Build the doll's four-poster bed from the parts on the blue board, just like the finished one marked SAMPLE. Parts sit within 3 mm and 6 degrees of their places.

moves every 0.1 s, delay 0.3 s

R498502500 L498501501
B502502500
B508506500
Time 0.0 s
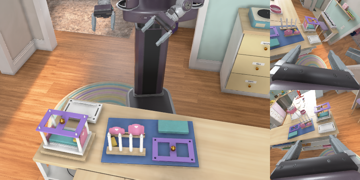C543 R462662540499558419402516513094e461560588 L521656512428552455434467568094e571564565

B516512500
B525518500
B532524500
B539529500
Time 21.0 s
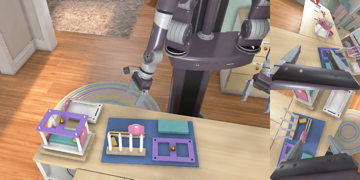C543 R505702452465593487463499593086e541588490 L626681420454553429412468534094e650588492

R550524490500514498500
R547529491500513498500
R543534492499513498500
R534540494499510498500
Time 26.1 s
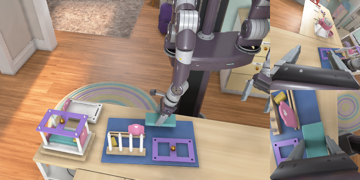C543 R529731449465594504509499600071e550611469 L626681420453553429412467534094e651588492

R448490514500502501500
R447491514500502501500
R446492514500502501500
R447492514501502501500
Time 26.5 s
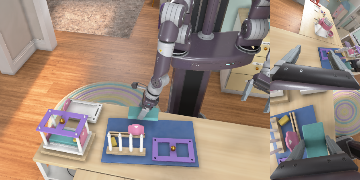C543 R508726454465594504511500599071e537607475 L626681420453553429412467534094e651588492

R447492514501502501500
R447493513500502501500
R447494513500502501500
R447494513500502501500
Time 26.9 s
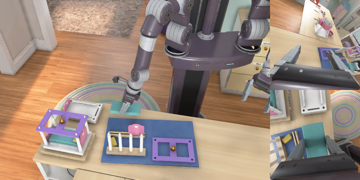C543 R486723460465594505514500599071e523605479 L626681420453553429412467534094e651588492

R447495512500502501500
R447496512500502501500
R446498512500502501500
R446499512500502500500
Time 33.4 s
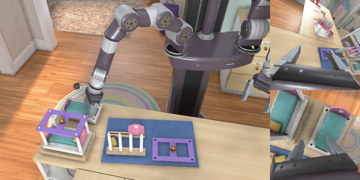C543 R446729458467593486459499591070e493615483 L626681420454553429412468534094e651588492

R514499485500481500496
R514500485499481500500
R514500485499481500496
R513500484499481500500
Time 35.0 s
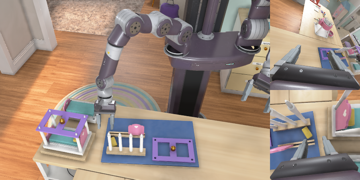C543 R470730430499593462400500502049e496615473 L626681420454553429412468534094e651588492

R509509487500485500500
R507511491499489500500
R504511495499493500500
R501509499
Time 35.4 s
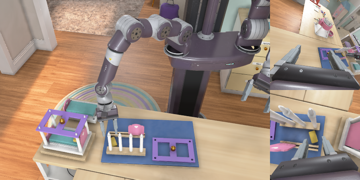C543 R475732423510592463403500475047e496619469 L626681420454553429412468534094e651588492

R499505500
R499503501
hold
hold
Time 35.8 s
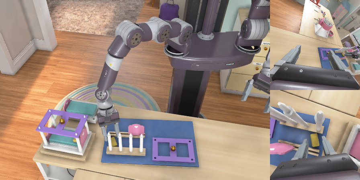C543 R477736421513592464406500466047e496623467 L626681420454553429412468534094e651588492

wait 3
R500500501
hold
hold
R500501501
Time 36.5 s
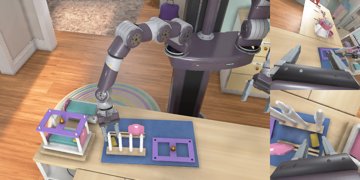C543 R477736421513592463406500466047e496624467 L626681420454553429412468534094e651588492

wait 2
R500506502500500499500
R501513503
R500517503500500499500
R499516501
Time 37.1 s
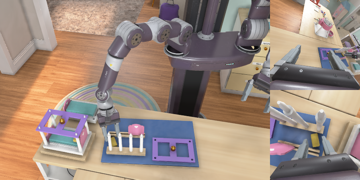C543 R477736421513592463406500466047e496624467 L626681420453553429412468534094e651588492

R499512501
R500506501500500500500
hold
hold
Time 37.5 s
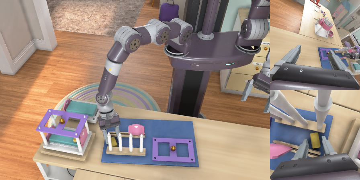C543 R478743422514592464406501466047e495629466 L626681420454553429412468534094e651588492

R499501501500500500477
hold
hold
hold
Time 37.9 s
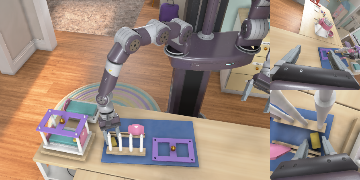C543 R478744422514592464406501466047e495630466 L626681420453553429412468534094e651588492

hold
R499500500500500500494
hold
R499501501
hold
R499497502
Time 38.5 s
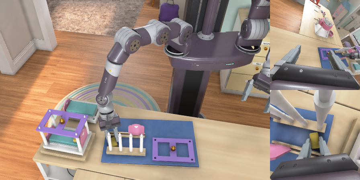C543 R478744421514592464406501466029e495630466 L626681420454553429412468534094e651588492

R498488503500501500500
R494479509500503500500
R487473520500506499500
R480473531500510499500
R474477540500513500500
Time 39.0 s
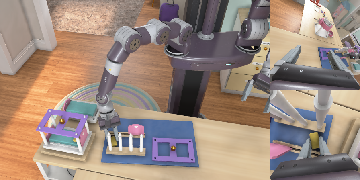C543 R478741422514592464406501467029e495628466 L626681420454553429412468534094e651588492

R472484544500514500500
R471489546500515500500
R470493547501515500500
R469496547501515500500
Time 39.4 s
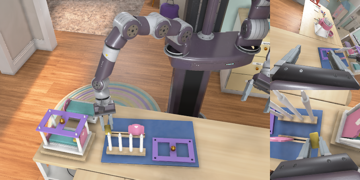C543 R470730433509592462402501480029e493617476 L626681420453553429412467534094e651588492

R469499546501516500500
R471502544501515500500
R475506538500512500500
R482509527500508500500
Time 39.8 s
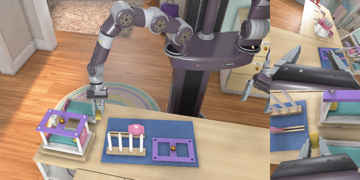C543 R458726452500592461400501502029e488613489 L626681420453553429412467534094e651588492

R489510516501505500500
R495509507501503500500
R497506502
hold
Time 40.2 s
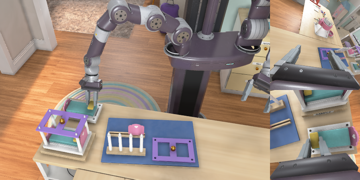C543 R448728467494592461402501519029e484615499 L626681420453553429412467534094e651588492

R499502500
hold
hold
hold
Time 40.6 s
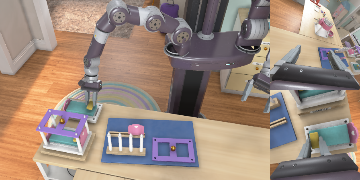C543 R447730469492592462402501522029e484617500 L626681420453553429412468534094e651588492

R500505500
R500509500
R500510500
R499508500
hold
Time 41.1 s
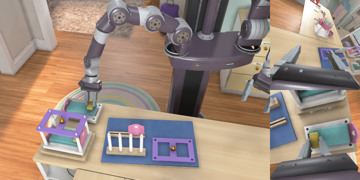C543 R447731469492592462402501522029e483617500 L626681420453553429412468534094e651588492

R499502501500500500519
hold
hold
hold
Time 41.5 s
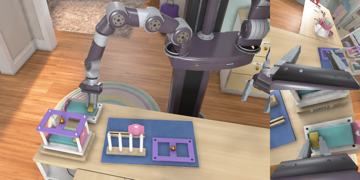C543 R448734468493592462402501522029e483620499 L626681420454553429412468534094e651588492

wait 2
R499491500
R501481498499502500500
R507475490500508500500
R513475482500513500497
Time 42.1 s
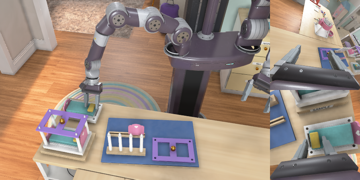C543 R448734469492592462402501522048e483620499 L626681420454553429412468534094e651588492

R516478476500516500500
R518482475500518499500
R519487476500518499500
R520489476500519499496
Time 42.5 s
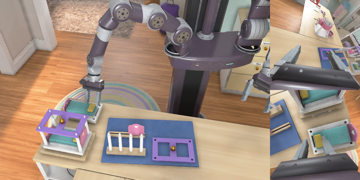C543 R451724464488592464405500532045e488610496 L626681420454553429412468534094e651588492

R521491478500519499500
R521492479500518500497
R522494480500518500500
R524495481500519499497
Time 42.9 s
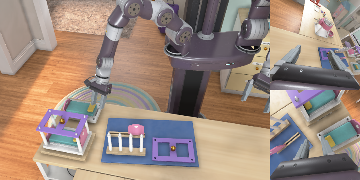C543 R459718454479593469417500556041e498602487 L626681420454553429412468534094e651588492

R525496483500519499500
R526497485500519499497
R528498487500519499500
R529499488500519499500
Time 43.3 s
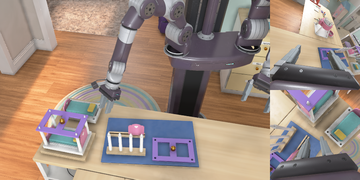C543 R469714445471593476436499577035e511600481 L626681420454553429412468534094e651588492

R529500489500518498500
R529500490499518498500
R530502491500519499500
R531503492500518499497
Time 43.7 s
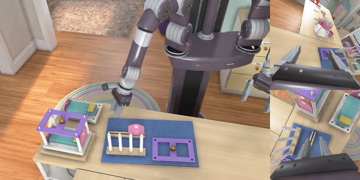C543 R481713439466593486460499592032e525602479 L626681420454553429412468534094e651588492

R530505493500517499497
R527508494500516499500
R521510496500512499500
R513512498500508499500
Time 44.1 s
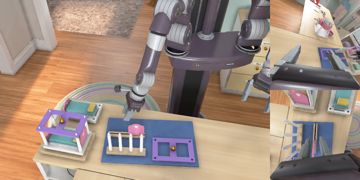C543 R495713435464593496487500599029e534603475 L626681420454553429412468534094e651588492

R505510500
R501507500499501499500
hold
hold
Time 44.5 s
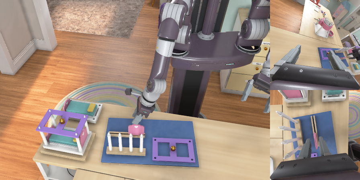C543 R504717433464593503505499600029e538607471 L626681420454553429412468534094e651588492

R498501501
hold
hold
R499500501
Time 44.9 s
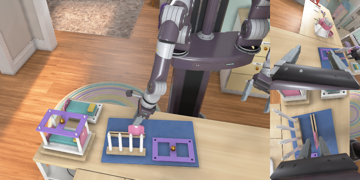C543 R505718432464593502506500600029e538608470 L626681420453553429412468534094e651588492

R499502501
R499509501501500500500
R499518501
R499521500
R499518500
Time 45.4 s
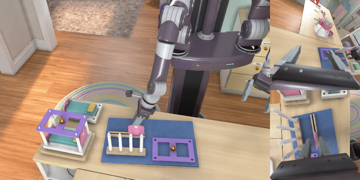C543 R504719432464593502506500600029e538608470 L626681420453553429412468534094e651588492

R499511501
R499505501
hold
hold
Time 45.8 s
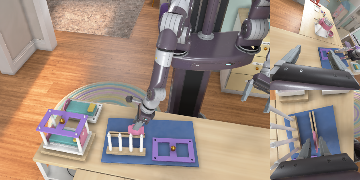C543 R504727432464593504506499600029e537614467 L626681420454553429412468534094e651588492

R499501501500500499471
hold
hold
hold
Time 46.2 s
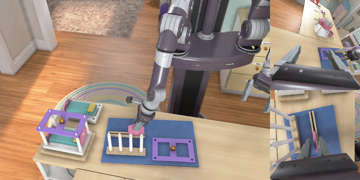C543 R504727432464593503506499600028e537615466 L626681420453553429412468534094e651588492

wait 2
R499493501
R499485502
R499480502
R497479502501499500500
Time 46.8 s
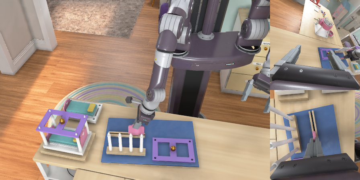C543 R504728432465594503506499600005e536615466 L626681420453553429412468534094e651588492

R490482503501495500500
R483487506500490500500
R476492509500486500500
R471494512500483500500
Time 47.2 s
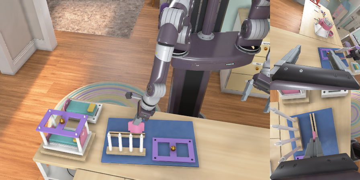C543 R504720432465594503505499600005e537609469 L626681420453553429412468534094e651588492

R469496513500481500500
R469497513500481501500
R470498514500481501500
R471498514500481500500
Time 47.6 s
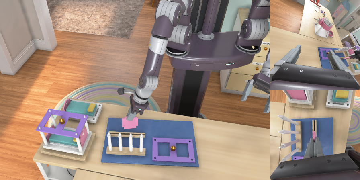C543 R495716435465594497486499599005e533604474 L626681420453553429412467534094e651588492

R473499515500481500500
R473500516500480500500
R474501516500480500500
R474501517500481500500
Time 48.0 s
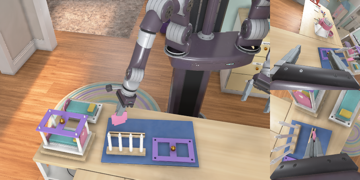C543 R483715441468594487459499591005e524601478 L626681420453553429412467534094e651588492

R474501518500481500500
R475500518500481501500
R476501519500481501500
R477501519500481500500
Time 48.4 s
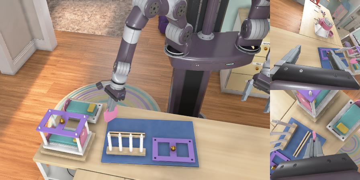C543 R473715447474594478434500575005e511599481 L626681420453553429412467534094e651588492

R478503520500481500500
R478504521500481500500
R479505520500482500500
R482507519500483500500
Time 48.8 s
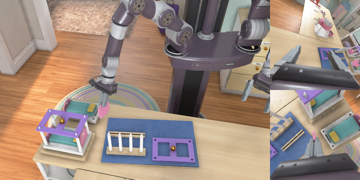C543 R464716455482594471416500554005e499599487 L626681420453553429412467534094e651588492

R486508515500486500500
R490509511500491501500
R494508506500496501500
R497506502
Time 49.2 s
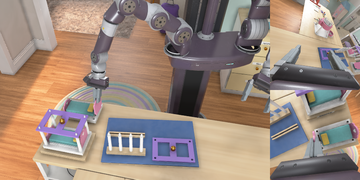C543 R456718463490594467405501530005e492603495 L626681420453553429412467534094e651588492

R499503500
R499502500
hold
R499501501500499499500
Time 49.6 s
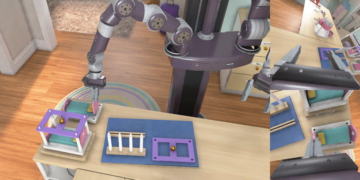C543 R454721466493594466402500522005e489606497 L626681420453553429412468534094e651588492

R499501501
R499501501500500500500
hold
hold
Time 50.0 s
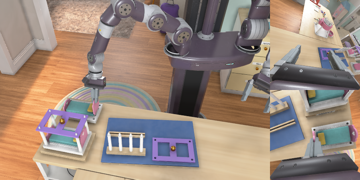C543 R454721466493594466402500521005e489607496 L626681420453553429412468534094e651588492

hold
R498503501
R498505501500500499500
R499505500
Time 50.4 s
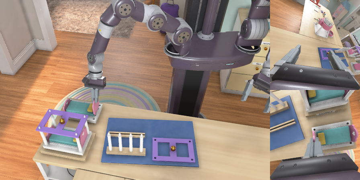C543 R454721466493594466402500521005e489607496 L626681420453553429412468534094e651588492

R499504500
hold
R498502501
R498503501
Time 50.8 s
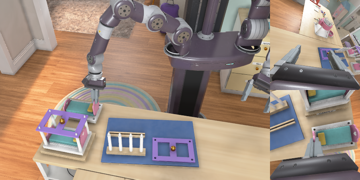C543 R454723466494594466402501521005e488608496 L626681420454553429412468534094e651588492

hold
R499503501
R499503501
R499505501
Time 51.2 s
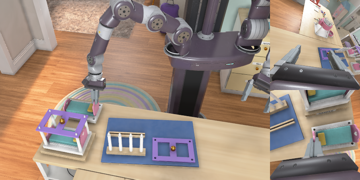C543 R454723466494594466402501521005e488609496 L626681420454553429412468534094e651588492

R499506501
R499507501
R499506501
R499505501
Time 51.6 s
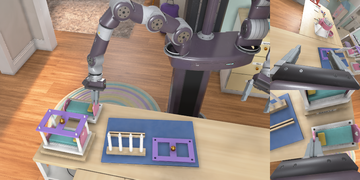C543 R454725466494594466402501521005e488609496 L626681420453553429412468534094e651588492

R499503501500501500525
hold
hold
hold
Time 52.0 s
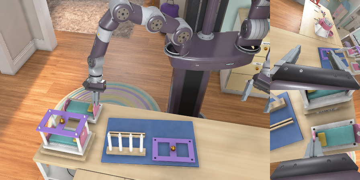C543 R454727466493594466402501522005e487611496 L626681420454553429412468534094e651588492

R498501500
hold
hold
hold
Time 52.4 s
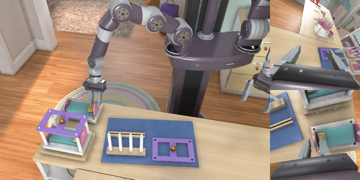C543 R454727466493594466402501522030e487611496 L626681420454553429412468534094e651588492

hold
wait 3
R499491500
R499479498499501500500
R499467489496504501500
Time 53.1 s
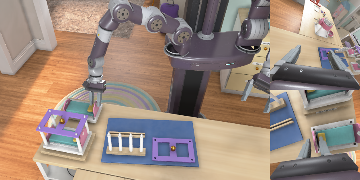C543 R454727466493594466402501522030e487611496 L626681420454553429412468534094e651588492

R499461478494508501500
R499464468492512502500
R499470461490514503503
R500477458490516504500
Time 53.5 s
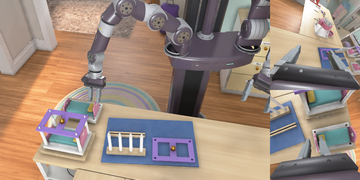C543 R454716462490593463403500526030e490605496 L626681420454553429412468534094e651588492

R502482457492517504500
R505486457494518503500
R508489460495517502500
R507493473497512501500
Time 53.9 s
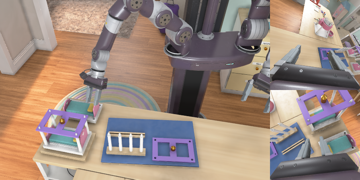C543 R454704445477587456412500547033e499597490 L626681420454553429412468534094e651588492

R504497486499507500500
R501498492500505500500
R501499493500504500500
R502499493500504500500
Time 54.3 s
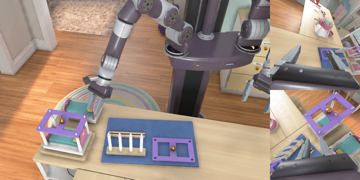C543 R458700431465584458423500564033e507595481 L626681420454553429412468534094e651588492

R501498493500504500500
R501498494500504499500
R498497493501504499500
R497496493501504500500
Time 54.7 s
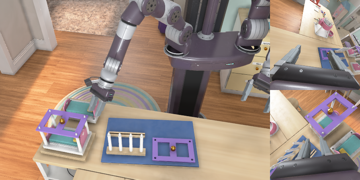C543 R459700428462584461427500569033e510595478 L626681420454553429412468534094e651588492

R503499492500504499500
R513502486501507497500
R517502480502511496500
R519502477503513496500
